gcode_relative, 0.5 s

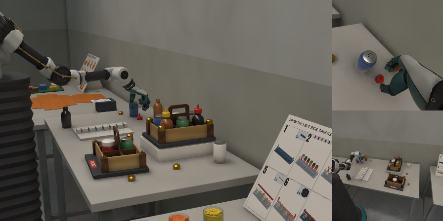R 670 -191 907, 0 0 -100, 100 0 0, 45, tips 15 16 124, 24 77 125, 7 77 125, -10 41 66, -21 39 60. Base. Camera -465 -2212 1431, 53 82 -23, 84 -55 -2

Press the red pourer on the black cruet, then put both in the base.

G91 G1 X-0.6 Y0.0 Z-17.8 A0.1 B0.1 C4.1 S45.4
